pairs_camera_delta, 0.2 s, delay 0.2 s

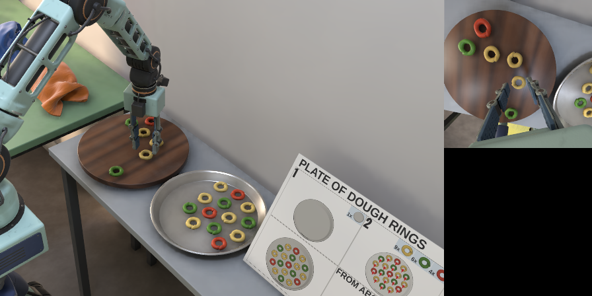R -213 -12 1621, -6 77 64, 95 23 -19, 46. Base. Camera 1110, 6 -77 -64

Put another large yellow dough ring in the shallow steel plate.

position x=+1 y=+8 z=+6 | base forward=+0 left=+0 turn_left=+0.0
